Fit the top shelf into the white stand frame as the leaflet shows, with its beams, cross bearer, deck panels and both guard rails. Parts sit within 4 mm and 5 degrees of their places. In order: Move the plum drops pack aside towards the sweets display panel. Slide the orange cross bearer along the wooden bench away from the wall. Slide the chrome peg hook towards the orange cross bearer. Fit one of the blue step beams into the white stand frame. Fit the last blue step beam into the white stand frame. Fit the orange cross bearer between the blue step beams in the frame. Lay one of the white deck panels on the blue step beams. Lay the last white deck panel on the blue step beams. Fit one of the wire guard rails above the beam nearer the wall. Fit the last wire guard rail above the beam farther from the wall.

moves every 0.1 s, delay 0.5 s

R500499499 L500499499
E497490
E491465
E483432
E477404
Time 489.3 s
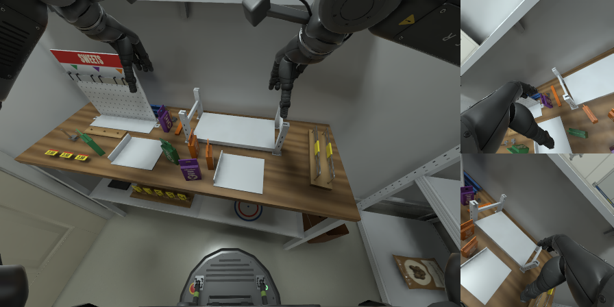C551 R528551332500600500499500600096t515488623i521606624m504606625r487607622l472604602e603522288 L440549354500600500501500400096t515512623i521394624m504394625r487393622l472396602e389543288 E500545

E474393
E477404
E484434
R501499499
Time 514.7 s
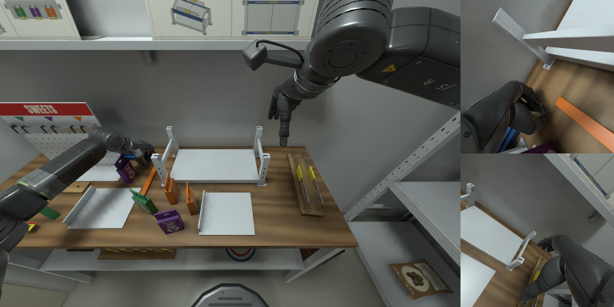C543 R529554330500600500500500600096t515488623i521606624m504606625r487607622l472604602e604525285 L406627369482598500461493408023t515472624i521434625m504435625r487440622l472437610e381578274 E500537

hold
hold
Lt500495499i500503499m500502499
Lt500499500i500501500m500501500
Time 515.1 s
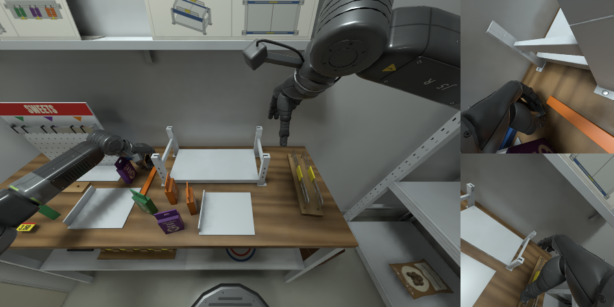C543 R529554330500600500500500600096t515488623i521606624m504606625r487607622l472604602e604525285 L408627366482598501456493410023t515472624i521434625m504435625r487440622l472437610e379577271 E500537

Lt500501500i500499500m500499500r500499500l500499500
Lt500501500i500498500m500498500r500498500l500498500
Lt500502500i500497500m500497500r500497500l500497500
Lt500502500i500496500m500497500r500496500l500496500
Lt500508500i500490500m500492500r500488500l500488500
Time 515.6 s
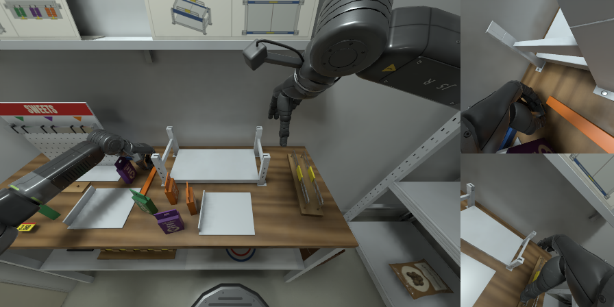C543 R529554330500600500500500600096t515488623i521606624m504606625r487607622l472604602e604525285 L408627366482598501456493410023t515472624i521434625m504434625r487440622l472437610e379577271 E500537

Li500488500m500492500r500487500l500487500
L500499499i500488500
Li501491500l500496499
hold
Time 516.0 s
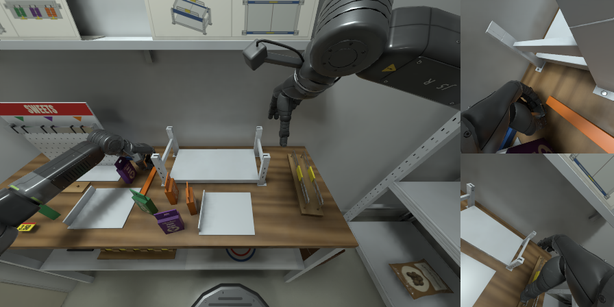C543 R529554330500600500500500600096t515488623i521606624m504606625r487607622l472604602e604525285 L408627366482598501456493410028t515475625i521433625m504432625r487437622l472435610e379577271 E500537

Li501497501
L501496499i500499501
L501489499i500500501
L501477500i500502500
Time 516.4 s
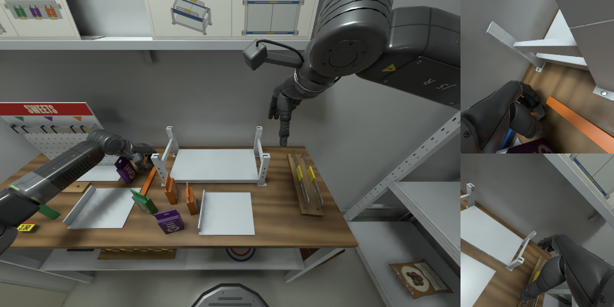C543 R529554330500600500500500600096t515488623i521606624m504606625r487607622l472604602e604525285 L408627366482598501456493410044t515482625i521423625m504424626r487425622l472422610e379577271 E500537

L501464499i500504500
L499458501i500504500
L496459503501498502500
L489468511501494505500t500496500i500505500m500504500r500504500l500504500
L480481520500488509500i500502500m500502500
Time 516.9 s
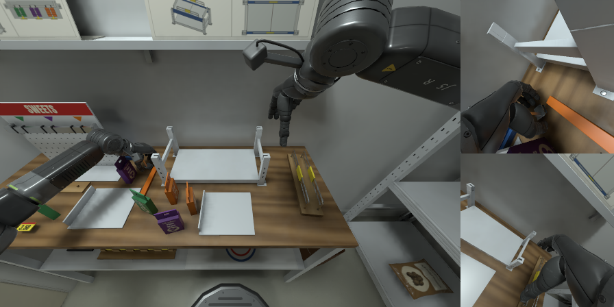C543 R529554330500600500500500600096t515488623i521606624m504606625r487607622l472604602e604525285 L408627365482598501456493410047t515483625i521418626m504423626r487424622l472421609e379577271 E500537

L472493527500484512500t500492499i500504499m500503499
L467501529500483514500t500499500m500501500
L468508525500485513500t500496499i500504499m500502499
L471514516500489510500t500502500i500500501m500501500
